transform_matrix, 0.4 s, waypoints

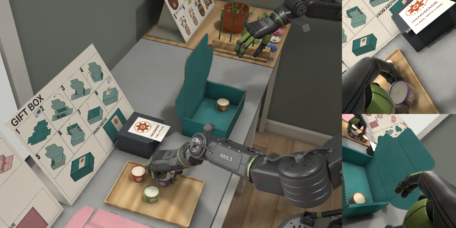R 508 -164 191, 31 18 -93, 57 75 34, 60, tips 15 10 124, 24 84 125, 6 84 125, -10 41 66, -22 39 59. L 594 341 28, 7 1 -100, -100 -2 -7, 37, tips 15 -23 124, 24 -75 125, 6 -75 125, -10 -40 61, -21 -40 55. Base. Camera 265 1055 948, 30 -70 -65, -91 -41 1
right matrix: -0.757 0.573 0.314 0.508 0.640 0.748 0.178 -0.164 -0.133 0.335 -0.933 0.191; gripper: 0.060; thumb: 0.015 0.010 0.124; index: 0.024 0.084 0.125; middle: 0.006 0.084 0.125; ring: -0.010 0.041 0.066; little: -0.022 0.039 0.059
left matrix: 0.016 -0.998 0.066 0.594 -1.000 -0.016 0.005 0.341 -0.004 -0.066 -0.998 0.028; gripper: 0.037; thumb: 0.015 -0.023 0.124; index: 0.024 -0.075 0.125; middle: 0.006 -0.075 0.125; ring: -0.010 -0.040 0.061; little: -0.021 -0.040 0.055
base: 0.000 0.000 0.000

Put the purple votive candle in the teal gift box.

right matrix: -0.757 0.573 0.313 0.508 0.640 0.747 0.179 -0.164 -0.132 0.336 -0.933 0.191; index: 0.024 0.085 0.125; middle: 0.006 0.085 0.125; little: -0.021 0.039 0.059
left matrix: 0.016 -0.998 0.066 0.586 -1.000 -0.016 0.005 0.320 -0.004 -0.066 -0.998 0.088; gripper: 0.022; thumb: 0.017 -0.045 0.118; index: 0.023 -0.061 0.122; middle: 0.006 -0.063 0.122; ring: -0.010 -0.041 0.057; little: -0.021 -0.040 0.052
